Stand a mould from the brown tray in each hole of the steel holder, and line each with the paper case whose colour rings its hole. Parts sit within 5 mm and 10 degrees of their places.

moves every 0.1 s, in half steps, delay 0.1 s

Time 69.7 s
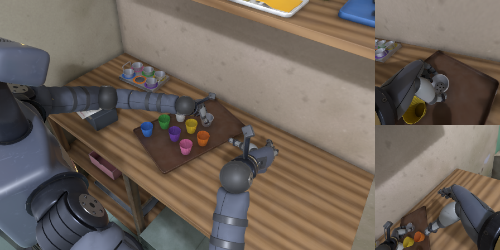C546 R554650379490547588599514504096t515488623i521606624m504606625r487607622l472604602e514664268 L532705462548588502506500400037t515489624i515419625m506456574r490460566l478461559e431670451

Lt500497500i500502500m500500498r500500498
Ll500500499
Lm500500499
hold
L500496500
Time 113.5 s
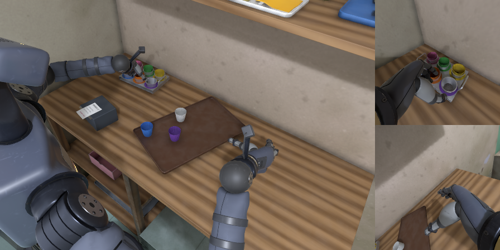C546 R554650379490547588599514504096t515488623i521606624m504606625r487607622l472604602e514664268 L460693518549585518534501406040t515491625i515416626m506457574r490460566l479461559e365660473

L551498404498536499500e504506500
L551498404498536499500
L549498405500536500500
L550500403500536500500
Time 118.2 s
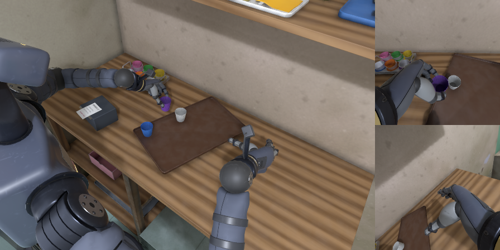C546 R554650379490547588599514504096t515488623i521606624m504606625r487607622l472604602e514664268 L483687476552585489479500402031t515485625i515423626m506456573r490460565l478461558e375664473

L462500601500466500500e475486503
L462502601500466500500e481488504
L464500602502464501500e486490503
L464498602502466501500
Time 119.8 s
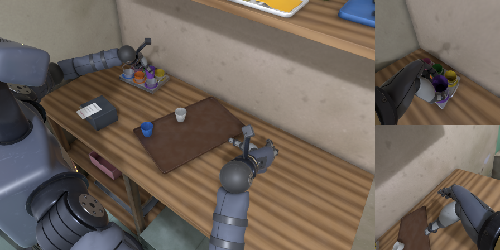C546 R554650379490547588599514504096t515488623i521606624m504606625r487607622l472604602e514664268 L464689529549585520538500408031t515485625i515423626m506456573r490460565l478461558e373660474

L501556498
L500552500
L500540500
L500528500t500499500
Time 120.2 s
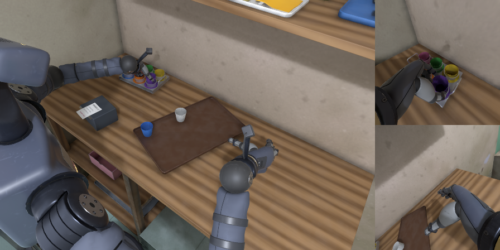C546 R554650379490547588599514504096t515488623i521606624m504606625r487607622l472604602e514664268 L464700528549585520538500408031t515485625i515423626m506456573r490460565l478461558e373664473

L498516499i500501500
L498508499t500501500i500499500
Lt500502500i500498500
Lt500504500i500496500
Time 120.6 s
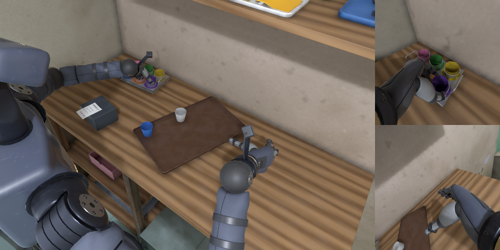C546 R554650379490547588599514504096t515488623i521606624m504606625r487607622l472604602e514664268 L464702528549585521538500408032t515486625i515422626m506456573r490460565l478461558e372665472

Lt500505500i500495500
Li500494500m500500501r500500501l500500501
Lt500502500
L501496498i500498500
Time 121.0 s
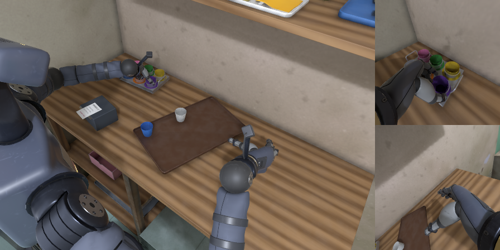C546 R554650379490547588599514504096t515488623i521606624m504606625r487607622l472604602e514664268 L464702528549585521538500408040t515491625i515416626m506457573r490460566l478461559e372665473

L502478494500502500500m500500501
L503460486500506500500
L506460455499518502500
L510468423499530502500
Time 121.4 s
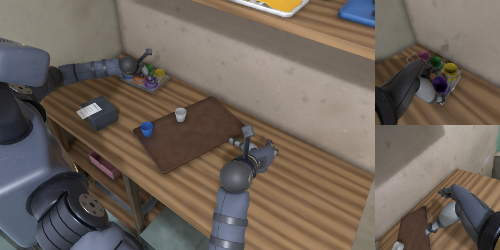C546 R554650379490547588599514504096t515488623i521606624m504606625r487607622l472604602e514664268 L465696524550585517532501405040t515491625i515415626m506457574r490460566l478461559e370662473

L513480404499534502500
L512490400499536502500e470486499
L511496397499538502500e470484499
L510498395499538502500e475488499
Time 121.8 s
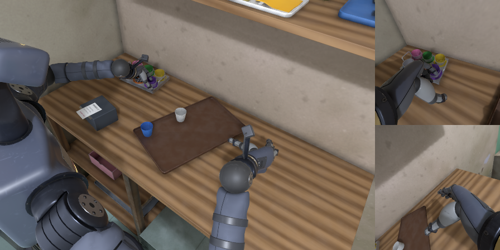C546 R554650379490547588599514504096t515488623i521606624m504606625r487607622l472604602e514664268 L468693501551586504506501400040t515491625i515415626m506457574r490460566l478461559e364660473

L504500393499538502500
L503500392499536502500
L500500393499534502500
L499500395499534504500
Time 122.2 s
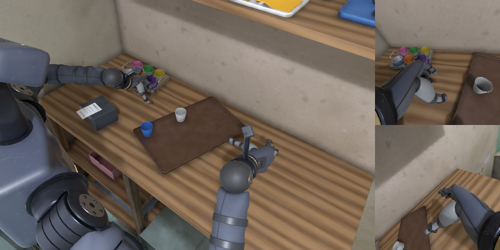C546 R554650379490547588599514504096t515488623i521606624m504606625r487607622l472604602e514664268 L468693477549587490479501402040t515491625i515415626m506457574r490460566l478461559e360659472

L497500394499534504500
L497500396499532502500
L494500408499528502500
L495500423499522502500
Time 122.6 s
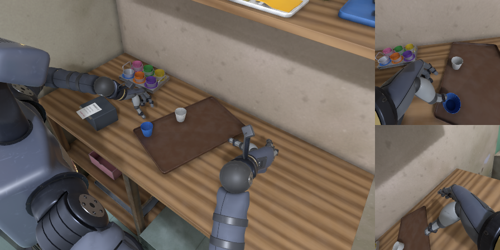C546 R554650379490547588599514504096t515488623i521606624m504606625r487607622l472604602e514664268 L467693453543588478455500411040t515491625i515415626m506457574r490460566l478461559e360661472

L497500445500516500500e508502501
L498500465498510499500
L499500485
L500500496
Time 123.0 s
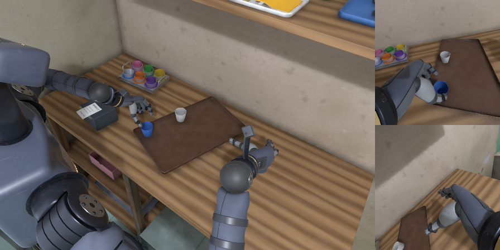C546 R554650379490547588599514504096t515488623i521606624m504606625r487607622l472604602e514664268 L467693446542587475449500414040t515491625i515415626m506457574r490460566l478461559e361662472

L500500500500502500500
hold
hold
L499518502500498500500
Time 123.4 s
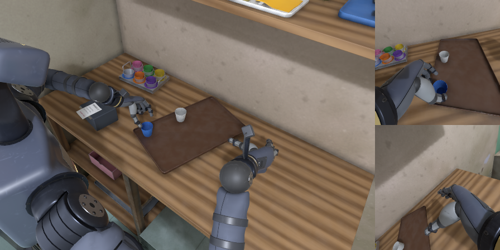C546 R554650379490547588599514504096t515488623i521606624m504606625r487607622l472604602e514664268 L467693446541587475448500414040t515491625i515415626m506457574r490460566l478461559e361661472

L499536504
L497540501
L498534499t500498500i500502500
L500524500t500497500i500503500
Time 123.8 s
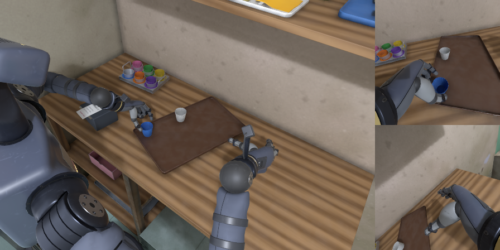C546 R554650379490547588599514504096t515488623i521606624m504606625r487607622l472604602e514664268 L466701446542587475449500414040t515491625i515416626m506457574r490460566l478461559e360664470

L500516500
L501508498t500497500i500503500
Lt500497500i500503500
L500500500t500500499i500501500
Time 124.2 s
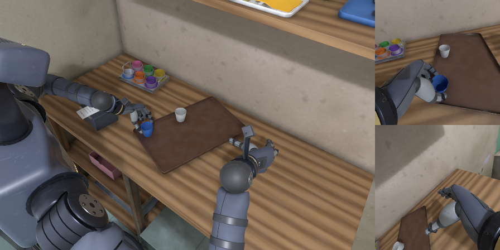C546 R554650379490547588599514504096t515488623i521606624m504606625r487607622l472604602e514664268 L467703446542587475449500414033t515487625i515420626m506457574r490460566l478461559e360665470

Lt500500499i500501500m500500499
Lt500498500i500504500m500499500
Lt500495500i500505499m500500501
Li500505499m500500501
Lt500499500i500502500
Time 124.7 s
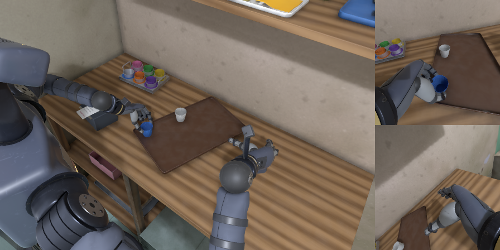C546 R554650379490547588599514504096t515488623i521606624m504606625r487607622l472604602e514664268 L467703446542587475449500414031t515485624i515423625m506456575r490460566l478461559e360665470

Lm500500498r500500499
Ll501500499
hold
hold
L499478502500498500500r500500499
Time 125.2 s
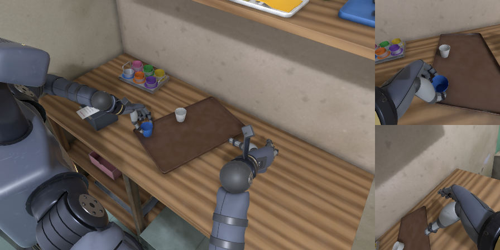C546 R554650379490547588599514504096t515488623i521606624m504606625r487607622l472604602e514664268 L467703446542587475449500414031t515486624i515423626m506456573r490460565l479461558e360665470

L498456510500494500500
L495448535500484500500m500500499
L491452558500474500500
L488464572500466500500
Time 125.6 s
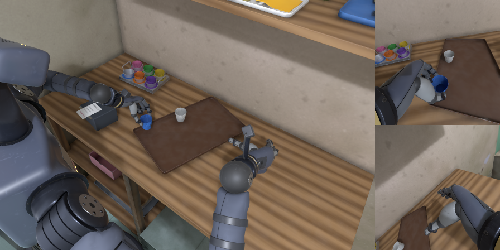C546 R554650379490547588599514504096t515488623i521606624m504606625r487607622l472604602e514664268 L466693453544587480460500409031t515486624i515423626m506456572r490460564l479461558e360661471

L487476574500464500500e498482506
L489482575500464500500e502486505
L488488577501462503500e504492506
L487492574501462503500
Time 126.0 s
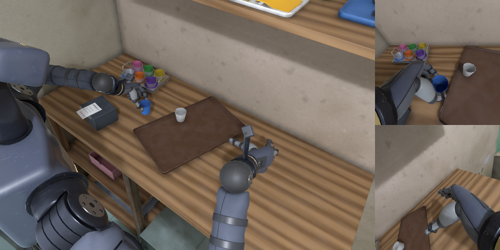C546 R554650379490547588599514504096t515488623i521606624m504606625r487607622l472604602e514664268 L463689470548588493486500401031t515486624i515423626m506456572r490460564l479461558e360658473

L486494572500464500500
L486494572501464498500
L484496571502464501500
L483498568502464501500
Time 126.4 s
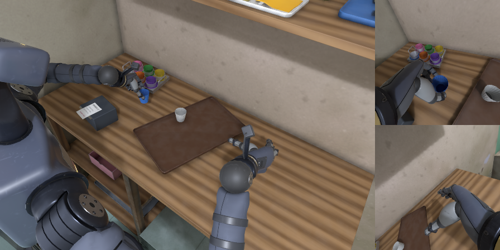C546 R554650379490547588599514504096t515488623i521606624m504606625r487607622l472604602e514664268 L459688489548588508517500401031t515486624i515423626m506456572r490460564l479461558e362658473

L483498568500462500500
L483498566500462500500
L481500566500464500500
L480500563500464500500e522500504
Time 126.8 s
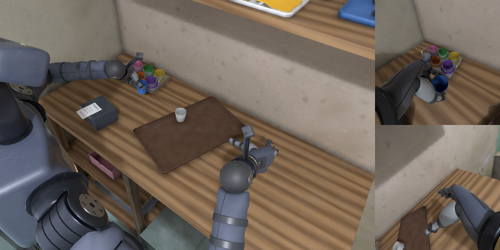C546 R554650379490547588599514504096t515488623i521606624m504606625r487607622l472604602e514664268 L456687502544588519541499409031t515486624i515423626m506456572r490460564l479461558e365660473

L478500562502462501500
L477500560502464501500
L477500560500464500500
L475500559500462500500
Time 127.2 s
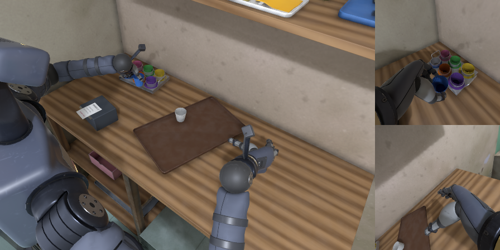C546 R554650379490547588599514504096t515488623i521606624m504606625r487607622l472604602e514664268 L451687516537588531564499423031t515486624i515423626m506456572r490460564l479461558e370661474

L474498557502464501500
L474498557502464501500
L472500556500462500500
L473500554500464500500e535494505
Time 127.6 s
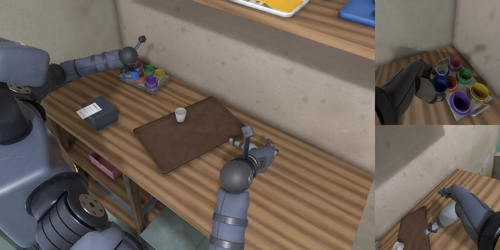C546 R554650379490547588599514504096t515488623i521606624m504606625r487607622l472604602e514664268 L444687529527588540583499444031t515486624i515423626m506456572r490460564l479461558e377661474

L471500555500464500500e532490506
L471500553500464500500e537492503
L472500551502464501500e540492502
L477498545502468501500
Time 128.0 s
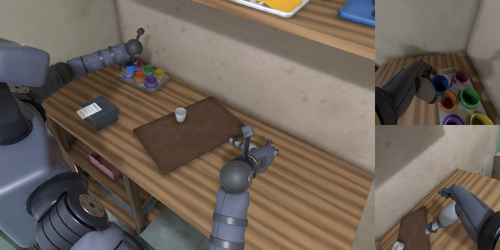C546 R554650379490547588599514504096t515488623i521606624m504606625r487607622l472604602e514664268 L438687541515588546595500469031t515486624i515423626m506456572r490460564l479461558e385659475

L479500537500474500500
L484500526500482500500
L490500515500490500500
L495498507502496501500
